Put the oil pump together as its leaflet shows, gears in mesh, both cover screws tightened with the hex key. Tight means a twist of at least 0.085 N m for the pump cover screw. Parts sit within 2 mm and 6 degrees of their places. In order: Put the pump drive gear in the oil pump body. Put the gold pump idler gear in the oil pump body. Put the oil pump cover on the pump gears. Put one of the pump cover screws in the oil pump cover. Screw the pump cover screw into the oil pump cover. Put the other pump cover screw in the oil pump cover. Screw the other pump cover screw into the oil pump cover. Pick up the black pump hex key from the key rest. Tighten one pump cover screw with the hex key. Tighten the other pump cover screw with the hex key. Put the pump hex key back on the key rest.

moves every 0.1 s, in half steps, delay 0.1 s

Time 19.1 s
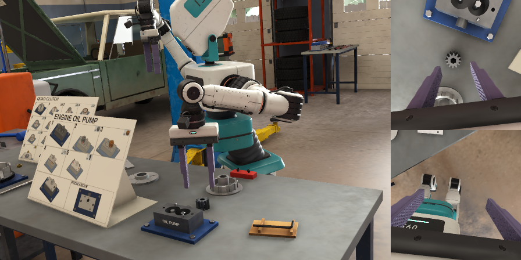C514 R452540686500600500466500594128e457495758 L493607522500600501401500511060e561560547

hold
hold
L501510498498500499490
L501524498
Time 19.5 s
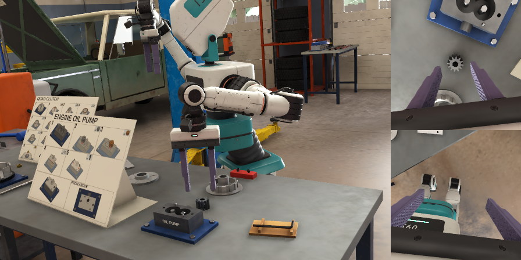C514 R451540686500600500466500594128e457495758 L493608521500600500400500509060e561560547

L501534498
L500534500
L500526500
L500518500499500502500
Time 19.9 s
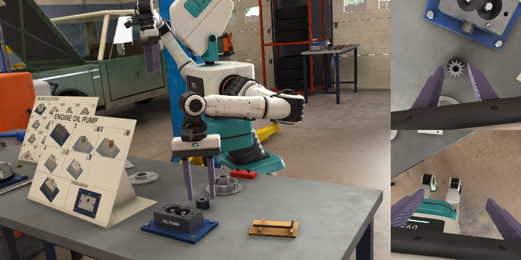C514 R451540686500600500466500594128e457495758 L493615521501600500400501508050e562561547

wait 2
L500500500
L500500500500500500460
L500500500500500500460
L500500500500500500460
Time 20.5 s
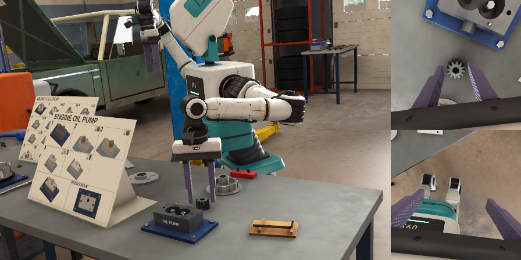C514 R451540686500600500466500594128e457495758 L494617521500600500400500508050e563562548

hold
L500500500500500500463
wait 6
L494474492500504500500
L485446481500508500500
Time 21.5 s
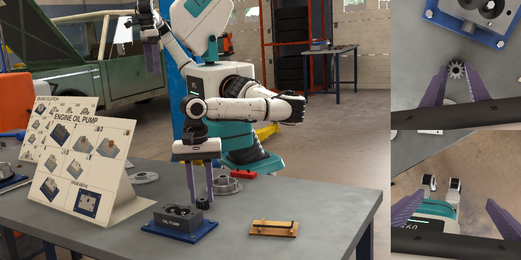C514 R451540686500600500466500594128e457495758 L494617521500600500400500508037e563562548

L469422462500516500500
L454412443500522500500
L439440424498524499500
L431480414498524499500
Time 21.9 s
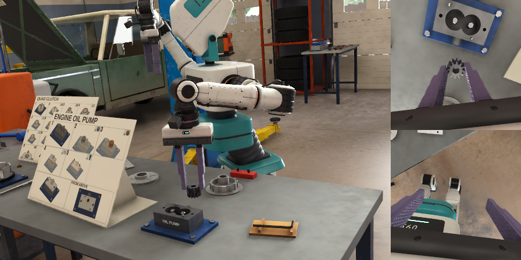C514 R452540686500600500466500594128e457495758 L487601513500600501402500520037e552552545

L444508428498518499500
L464522452496512501500
L484518475
L496508491498502501500
